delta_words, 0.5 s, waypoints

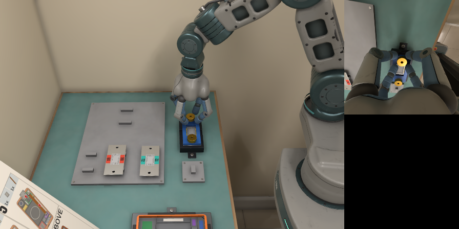R 51 708 765, 0 100 0, 80 0 -60, 35, tips 0 -27 158, 27 0 158, 0 27 157, -27 0 157. Base. Camera 761, 0 68 74, 100 1 0

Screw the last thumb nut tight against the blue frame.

R right 0 cw 12 close 12t500506499i494500499m500496501r509500500 B500500500
